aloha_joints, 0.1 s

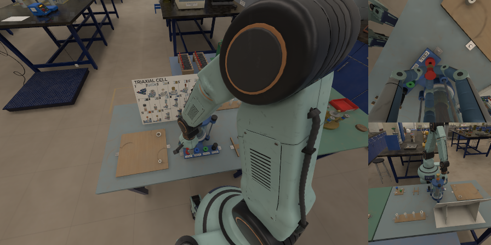R joints -23 21 135 -6 19 19, 305 132 79, 0 0 -100, 99 17 0, 18, tips 0 -15 146, 15 9 146, -16 9 146. Torso joints 304. Base. Camera 41 198 718, 56 -9 -82, -16 -99 0
[-0.393, 0.362, 2.356, -0.110, 0.337, 0.326, 0.13, 0.000, -0.015, 0.146, 0.015, 0.009, 0.146, -0.016, 0.009, 0.146, 0.304, 0.000, 0.000, 0.000]

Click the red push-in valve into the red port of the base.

[-0.393, 0.377, 2.356, -0.114, 0.323, 0.329, 0.03, 0.000, -0.005, 0.142, 0.003, 0.001, 0.139, -0.004, 0.002, 0.140, 0.304, 0.000, 0.000, 0.000]
